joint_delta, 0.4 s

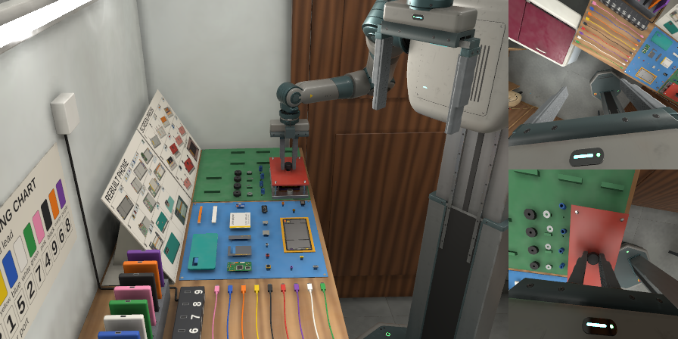R joints -50 28 42 126 -133 92 -65, 134 -553 74, 1 0 -100, -80 60 -1, 27. L joints 116 37 -88 112 -64 98 -103, 500 152 562, 0 0 -100, 0 -100 0, 128. Torso joints 938. Base. Camera 1152 577 843, -54 -70 -46, -79 62 -2

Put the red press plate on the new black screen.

R502499493492495494497473 B500500500
